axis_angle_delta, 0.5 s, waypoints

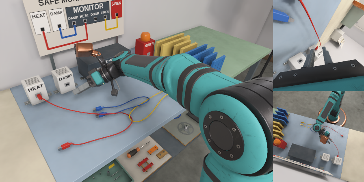R 690 -155 94, 55 70 -46, -41 70 58, 27. Camera 166 212 579, 43 -66 -62, -82 -57 4

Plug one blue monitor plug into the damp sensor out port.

position: -5.8 -4.9 0.3; rotation: -0.68 -0.25 0.69 36.3
